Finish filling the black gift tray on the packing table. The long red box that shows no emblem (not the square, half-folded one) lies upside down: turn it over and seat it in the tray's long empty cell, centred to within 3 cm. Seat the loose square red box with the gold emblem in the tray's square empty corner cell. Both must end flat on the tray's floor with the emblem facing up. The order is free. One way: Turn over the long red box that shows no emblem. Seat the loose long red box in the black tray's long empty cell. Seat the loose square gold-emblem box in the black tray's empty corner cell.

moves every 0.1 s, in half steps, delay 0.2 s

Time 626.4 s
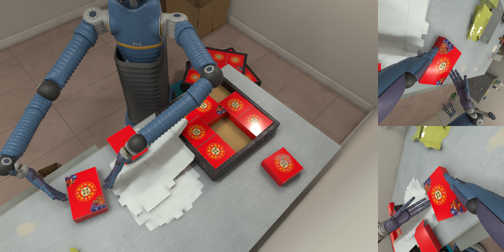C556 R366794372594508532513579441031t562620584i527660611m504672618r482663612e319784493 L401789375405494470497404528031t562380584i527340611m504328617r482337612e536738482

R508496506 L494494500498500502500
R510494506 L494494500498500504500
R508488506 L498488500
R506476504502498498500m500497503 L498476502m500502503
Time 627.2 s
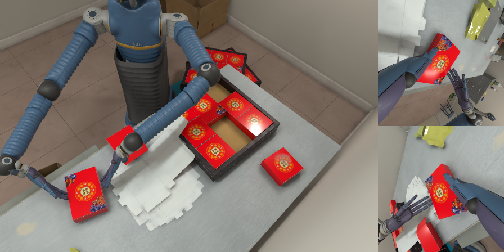C556 R368789373594508534515580441032t562620584i527660611m504675614r482663612e318782493 L399784374405493468497404528033t562380584i527340611m504325614r482337612e535734482

R508476506m500494507 L502476504
L502488502
Rm500494507 Lm501507508
hold
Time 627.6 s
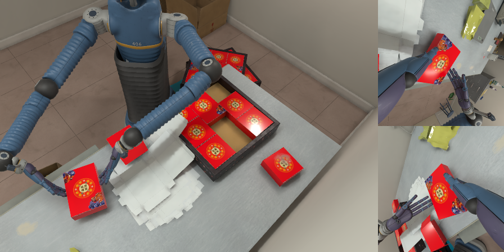C556 R368782373594508533514580441032t562620584i527660611m504674616r482663612e318781493 L400777375405494468497404528032t562380584i527340611m504325614r482337612e535731483

Rm500494506
Rm501493507 Lm500507508
hold
R508488506m501494507 L498486502
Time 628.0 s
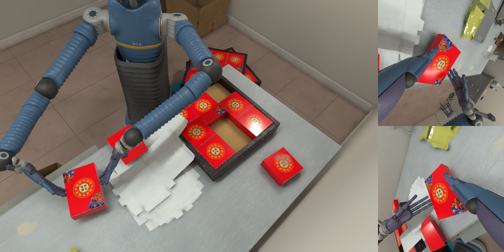C556 R368782373594508533514579441032t562620584i527660611m504673616r482663612e317781493 L400777375405494468497404528031t562380584i527340611m504327616r482337612e536731483

R512472508m500494507 L502470504
R520454511 L510450510m501506507
R528436515m500493508e522488489 L520434513e518490509
R541424519500496496500m500492508e516474488 L531422519
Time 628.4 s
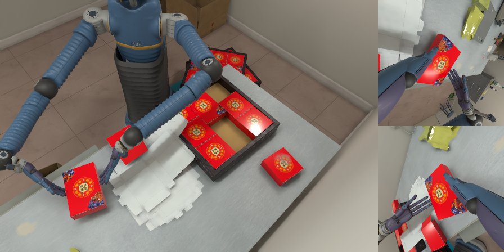C556 R369779373594508533514580441032t562620584i527660611m504673616r482663612e317780493 L401774375405494468497404527031t562380584i527340611m504327617r482337612e537728484

R555416524500492498500 L545414525498500504500m501506506
R567414532500492498500m500492508 L557412532498498504500
R581422536500490498500m501493508 L569420538496496504500
R587432538502490498500 L577430542496496504500
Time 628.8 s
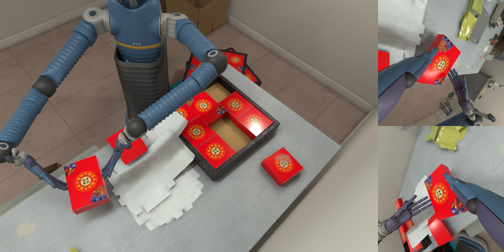C556 R377764377593509535514579441031t562620584i527660611m504672617r482663612e316775493 L409759379406494467496404527031t562380584i527340611m504328618r482337612e546717491

R593440541502488498500 L583440546498496506500e571480548
R597450543500488498500 L585448548498494506500e572482552
R599456545500488498500e536496485 L587456549498494504500e574494556
R601462545500488498500e538496485 L590462551498496504500e578504556
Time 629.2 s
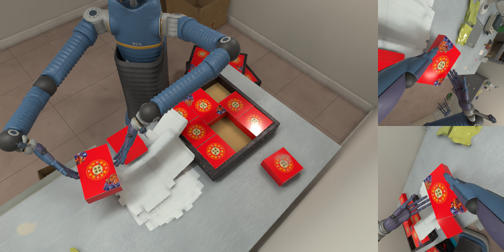C556 R394751385591511540516579441031t562620584i527660611m504672617r482663612e320775491 L426746387407494463495404527031t562380584i527340611m504328618r482337612e561707504

R603470547500486498500m500493508 L594470551496496504500
R605478547500488498500 L594476551496496504500
R605482547500488498500 L594482551498496504500
R603486547500488498500m501494507 L594486551498496504500
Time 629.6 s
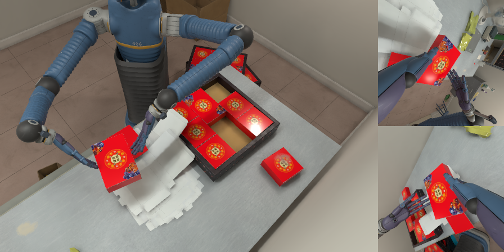C556 R414745394588513546519579441031t562620584i527660611m504672618r482663612e325774489 L446740398409494458494404527031t562380584i527340611m504328618r482337612e577705519

R603490549500488498500m501494506 L594488551496496504500e572536564
R603494549502490498500m501493507e550510487 L592492551496496504500e568538568
R603496547502490498500e552508487 L592494551498496504500m500505506e568544568
R603496549500488498500m502493507e556508486 L594498551498496504500e566552570
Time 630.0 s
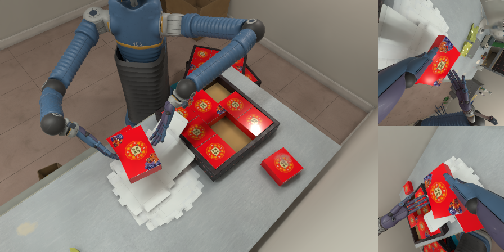C556 R436743403585515551521579442031t562620584i527660611m503673617r482663612e333776486 L467738408411494454493404527031t562380584i527340611m505328618r482337612e593709535

R603502549500488498500e560512486 L594500551496496504500e566560570
R603504549500490498500e562514488 L594504551496496504500e562566572
R603504547500490498500e564512490 L592504551498496504500e558578572
R603508549502490498500e566512490 L592508551498496504500e554592570
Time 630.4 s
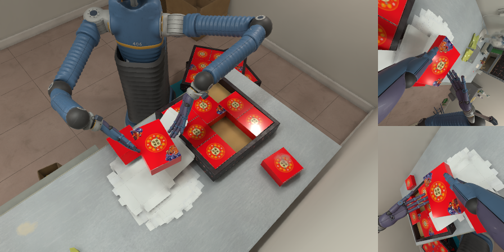C556 R456744413582517555523579443031t562620584i527660611m504672618r482663612e343777484 L488739418414493450492404527031t562380584i527340611m505327617r482337612e606718552

R603512549502490498500 L592512551498496504500e548590573
R601512547500490498500 L593512549496496504500m499506506e542582579
R601512549500488498500 L592510551496496504500e534578577
R601514549500488498500m502494506 L592514551496496504500m499506506e530580581
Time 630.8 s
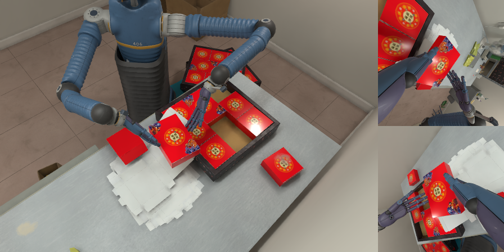C556 R477747422578518559525579443031t562620584i527660611m504672618r482663612e354778482 L509742428416494447491404526031t562380584i527340611m505327617r482337612e617735569

R601516549500490498500 L591516549496496504500e524580577
R601520549500490498500 L589518549498496504500m500507507
R601520547502490498500m502494507e574498498 L589520549498496504500
R601520547502488498500e560468496 L591520549496496504500m501506507
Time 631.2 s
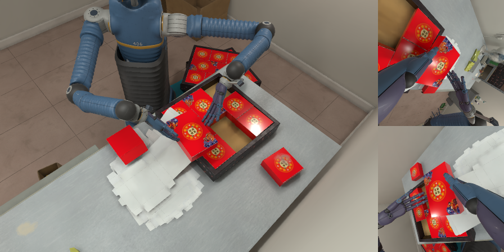C556 R498751432574520564527578444031t562620584i527660611m504672617r482663612e367779482 L530745438418493443490404526031t562380584i527340611m503328617r482337612e622752586

R601522549500488498500e550446495 L592522551496494504500m501507507
R599524549500488498500e552436495 L590522551496494504500m501507507
R599526547500490498500m503493508e562436498 L587524549496494504500m500507507e498560574
R597528545500490500500e572438502 L587528547496496504500m500507508e492554570
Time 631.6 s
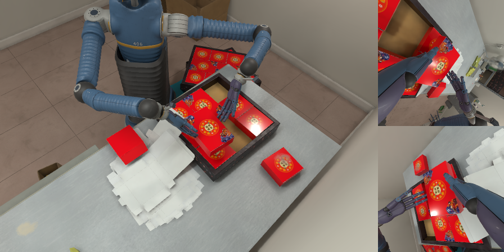C556 R519757441570521569530578445032t562620584i527660611m504673616r482663612e376768480 L550751449421493439489404526031t562380584i527340611m504328617r482337612e623768602

R595526545500490498500m503492509e578440506 L585528546496496504500e490552566
R587530543500490498500e578448510 L577530544496496504500e490552556
R575526538m503492508e574458512 L565526536m500506507e491544546
R561520530500494498500e564468512 L551520529496498504500e489532534
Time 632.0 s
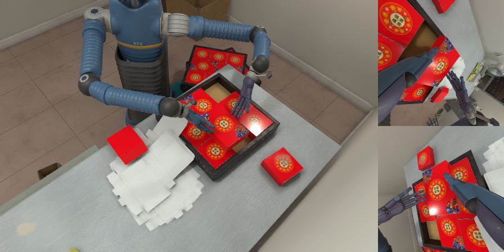C556 R538764449565523572532578447032t562620584i527660611m504673616r482663612e388753481 L569758458424493436487404525031t562380584i527340611m505328618r482337612e621779616

R543514525m503492508e554484510 L535514521m499507507e491528522
R529510519e542502509 L520508513e494518514
L506502506
hold
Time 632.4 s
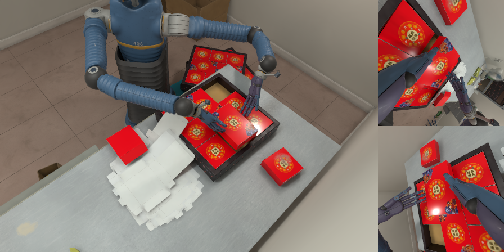C556 R549769454563524574533578446031t562620584i527660611m504672618r482663612e395747483 L580763464425493434487404525031t562380584i527340611m504328618r482337612e619784621

hold
hold
R508494512500496506500 L500506506494500514500m500505506
R514496514498494514500m502494507 L506520510493498522500
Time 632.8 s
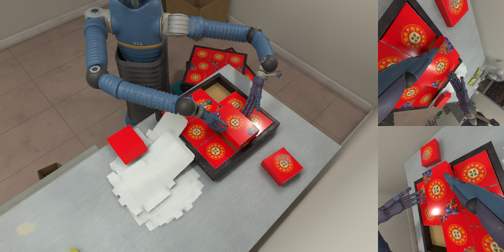C556 R550769454564524573533578446031t562620584i527660611m504672618r482663612e395747483 L581763464425493434487404525031t562380584i527340611m504329618r482337612e619784622

R518498515496494514500 L510526512493498522500
R516504514498496510500 L508522510492500516500e488536514
R510506510500496504500 L502516504
R506506506500496500500 L500510502494502506500
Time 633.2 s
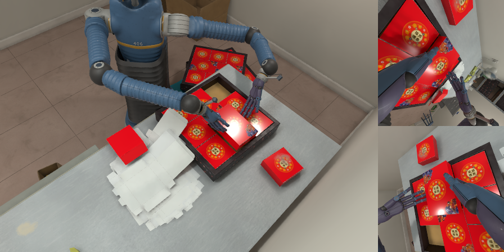C556 R553770456560533573525579444031t562620584i527660611m504673617r482663612e402741485 L584768466428482433498404528031t562380584i527340611m504327617r482337612e617789626

R506504506 L498506500494502504500
R506502508498498496500 L500502500492500504500
R500508514494498492500 L494504506488500500500
R495514520492496488500m502494506 L486508514486500496500
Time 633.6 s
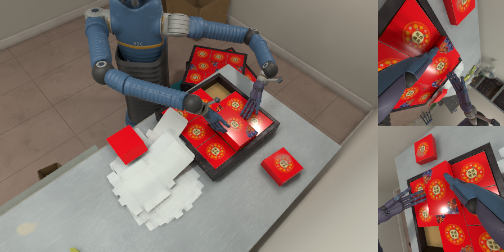C556 R553772456559535573524578443031t562620584i527660611m504672618r482663612e403741485 L585771466428480434499405530031t562380584i527340611m504327617r482337612e616791627

R495514520496496490500 L486506516488502496500
R500508516500498492500 L492502510494502496500
R500510508506498492500m503493507 L492500502500502498500
R494516500510496490500 L486498494504500496500
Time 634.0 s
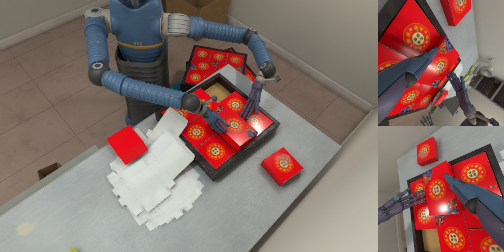C556 R553775458561536571527574439031t562620584i527660611m504672617r482663612e398743484 L584773468427480435494406535031t562380584i527340611m504328618r482337612e615794630

R488520494512496488500e500554498 L482500489506500494500
R488520494512496488500e500552500 L480500489504502494500
R492512500 L484500494502502498500m500506506
hold
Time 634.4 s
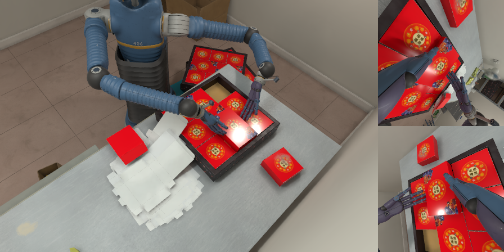C556 R550779456562529573532576443031t562620584i527660611m504672618r482663612e395750483 L582775466426488434489405530031t562380584i527340611m504328618r482337612e616789628

R502494508502498496500 Lm500506506
Rm502494506
hold
hold
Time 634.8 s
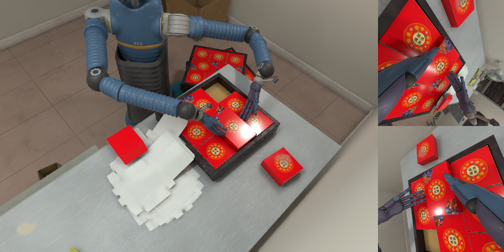C556 R550780456563527573532576443031t562620584i527660611m504672618r482663612e395751483 L581775466426489434488405529031t562380584i527340611m504328618r482337612e617789628

R498506506502496494500m502494507 L490502500496502502500
R496518508502496492500 L488510500496502500500m500506505
R494524506504496492500 L486516500496502498500e498510498
R494520506m503494507 L486514500496500498500m500506506e498508498
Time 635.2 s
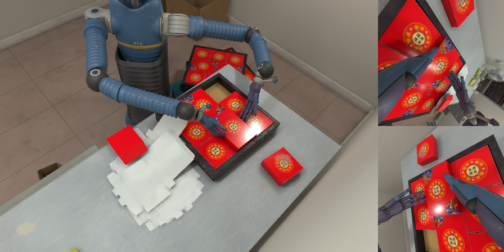C556 R550782456563526573534575443031t562620584i527660611m504672617r482663612e394753482 L581777466426490434487405529031t562380584i527340611m504328617r482337612e617788628

R496512504502498494500 L490506500498500500500m500505505e498508498
R498502504500498496500 L494498502498502500500m501504505e500504496
R500500504r497501499 L498496502498502500500m500504505
R500500504502498498500
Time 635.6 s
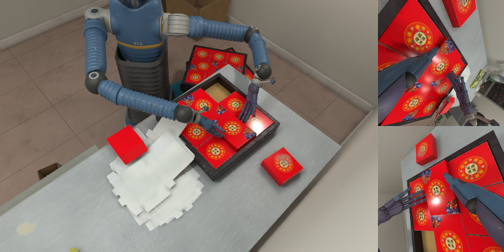C556 R548785456564526573535574443030t562620584i527660611m505671620r484661614e392756482 L579779466425492434484406529030t562380584i527340611m504329618r482337612e617789628

R498498504m502496504r495502498 L498494504498500502500m499504505
R496496502r495503497 L498492506
R494492500m501497503r494504496 L500490506
R494490500m501498502r495504495 L502488506m500502502
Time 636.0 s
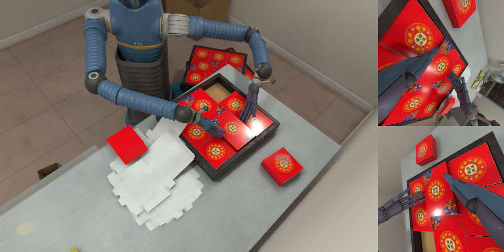C556 R548785455564526573535574443030t562620584i527660611m506669621r484660615e391756482 L580779466426493433484405528030t562380584i527340611m504330620r482338612e616789629

R492484498m500499501r496503496 L504482508m500501501
R490476496m500499500 L506474510m500499500
R488468494m499502497r500500499 L508468510m500498498
R486464492500500500500m499504496r502499502 L510464512m500497496
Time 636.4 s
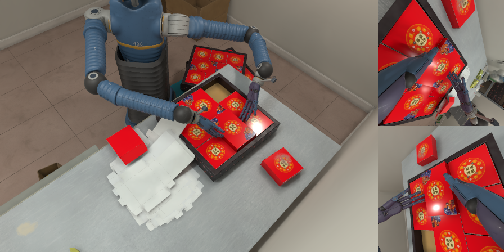C556 R547783454563525573536574444029t562620584i527660611m506668622r479664610e391756482 L581776467426492434484406529029t562380584i527340611m504331622r482338612e616789629

R484458492m499504496r503499502e508478502 L510458512m500500499e502500494
R486454492m499502498 L508454512m500496494e500504492
R490460494r501500500 L506462510
R494474498r500499500 L502474506
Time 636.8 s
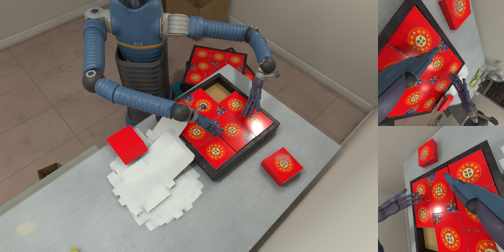C556 R544775452563525573536575444031t562620584i527660611m505672618r481663612e389751482 L584768469426492434485406529028t562380584i527340611m504333624r482338612e616789629

R496486500 L500486504
L498490502
L498494502
hold
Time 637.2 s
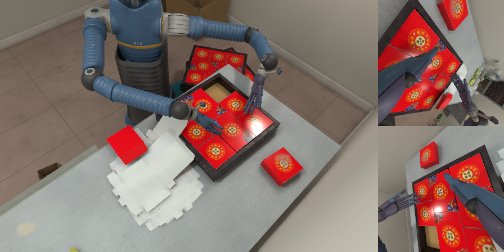C556 R544772452563525573536575444031t562620584i527660611m504672617r482662612e389749482 L584766470426492434485406529029t562380584i527340611m504332623r482338612e617789628

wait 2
R496498502 L496496502
R494498502 L494496502
R494498502 L494496502
R496496502
hold
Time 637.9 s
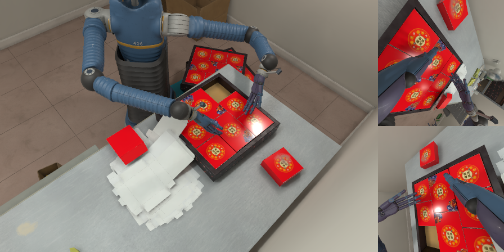C556 R543772452563525573536575444031t562620584i527660611m504672617r482662612e388750482 L584765470425492434485406529029t562380584i527340611m504332623r482338612e617789628

hold
R500482494 L504478498
R502470484 L512462492
R503472464504508496500 L525462477502498494500e511478466
R504486444510516492500 L539472461504498488500
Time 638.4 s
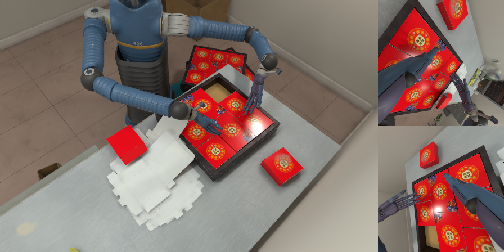C556 R543770450563525573536575444031t562620584i527660611m504672617r482662612e390749482 L585763469426492434485406529029t562380584i527340611m504332623r482338612e617787627

R504500424514526488500 L552482442504496484500
R503508410514532486500e524532503 L562494430505494480500
R499510400512536486500e526528503 L574504422505494480500
R495510394508538488500e528524505 L582510418505496482500
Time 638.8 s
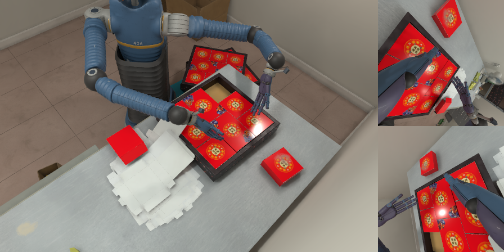C556 R545768436574515565533576445031t562620584i527660611m504672617r482662612e393753482 L595759459426500432476407526029t562380584i527340611m504332623r482338612e621778616

R491512392504540490500e530518505 L586514415506496484500
R487514392502540492500e532514507 L584518416506496484500
R485514394498542494500e534510507 L584522418506496484500
R483514396494544494500e534508507 L584526418506496486500
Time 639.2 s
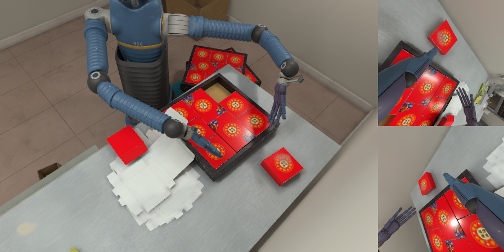C556 R546771412590506544524577441031t562620584i527660611m504672617r482662612e396756483 L613764442428513431463410522029t562380584i527340611m504332623r482338612e623765600

R483516408492544492500e528502507 L578528424506498486500
R486520420490542492500 L568532430506498488500
R490524436488536496500 L556532442506498490500
R495526452490528496500 L547532457504498492500
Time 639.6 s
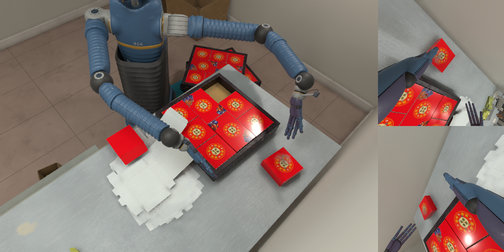C556 R543776389599502515508574433031t562620584i527660611m504672617r482662612e398756483 L630771424430523432454413518029t562380584i527340611m504332623r482338612e621751582

R495522466494518498500 L533528471502498494500
R495518478496510500500 L521522481
R494508490498506500500 L510508492
hold
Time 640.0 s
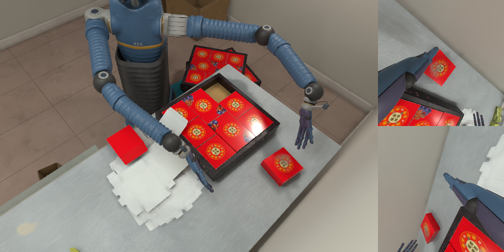C556 R543781377600501498498569428031t562620584i527660611m504672617r481662612e403757484 L640778415432528432450415515029t562380584i527340611m504332623r482338612e619747572

hold
hold
R498496504
hold
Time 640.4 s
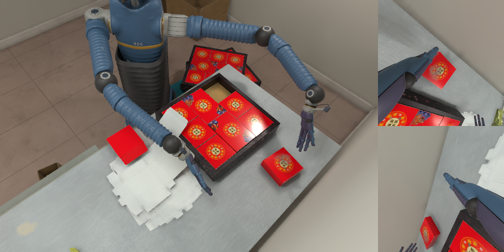C556 R542782376600500496497569428031t562620584i527660611m504672617r481662612e403757484 L640779415432528432450415515029t562380584i527340611m504332623r482338612e619747571

L498496504
hold
hold
hold
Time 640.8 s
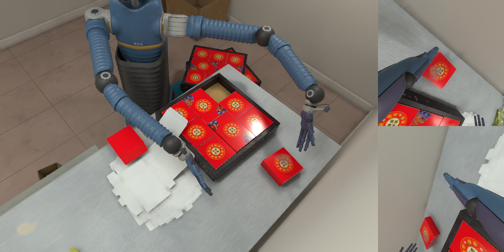C556 R542783376600501496497569428031t562620584i527660611m504672617r481662612e403758484 L641779415432528432450415515029t562380584i527340611m504332623r482338612e619747572

L498512506502502500500
L496530510
L494546512500504498500
L492554514500504496500
L488558512500504496500
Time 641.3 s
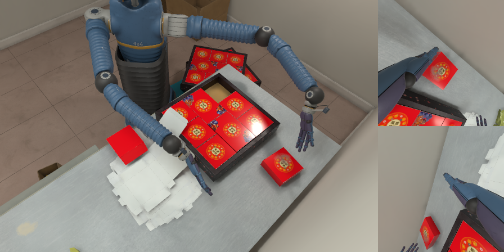C556 R542783376600501496497569428031t562620584i527660611m504672617r481662612e403758484 L640784416431529433450415515029t562380584i527340611m504332623r482338612e619748572

L484554508500506498500
L480542499
L478528489502502498500
L475512483500502498500
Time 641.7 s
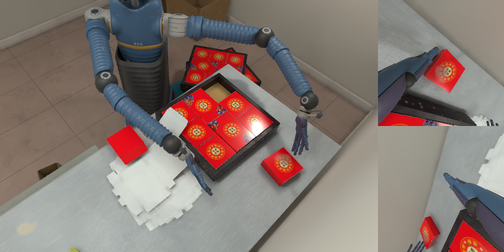C556 R542783376600501496497569428031t562620584i527660611m504672617r481662612e403758484 L638797417429530436449416517029t562380584i527340611m504332623r482338612e619751573

L477500481500504500500
L477494477500506500500
L471494471500508500500
L463496463498510498500
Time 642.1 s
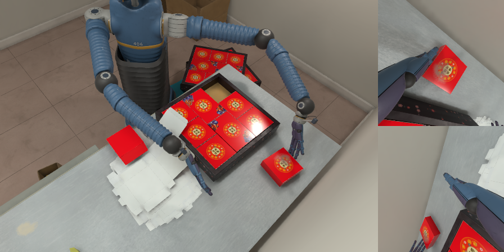C556 R542783376600501496497569428031t562620584i527660611m504672617r481662612e403758484 L634800413428530437449416518029t562380584i527340611m504332623r482338612e618750568

L459494457498512498500
L453494453500514500500
L453494453500514500500
L451496455498514500500e468498423
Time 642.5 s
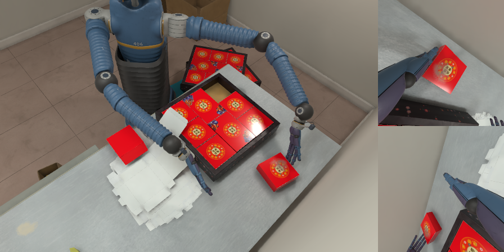C556 R542783376600501496497569428031t562620584i527660611m504672617r481662612e403758484 L626800404423530443450416523029t562380584i527340611m504332623r482338612e614748557

L449496457498514500500e464496429
L449492459498512500500e466504433
L451492463498512500500e468518437
L459500471500510500500e470526445
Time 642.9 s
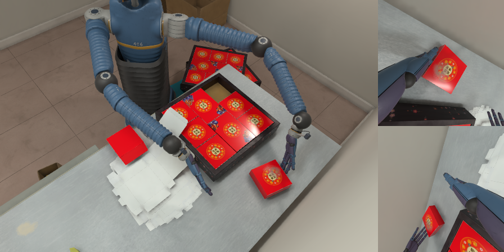C556 R542783376600501496497569428031t562620584i527660611m504672617r481662612e403757485 L616800395418530451453416528029t562380584i527340611m504332623r482338612e609747545

L469498479500508500500
L482490491
hold
hold
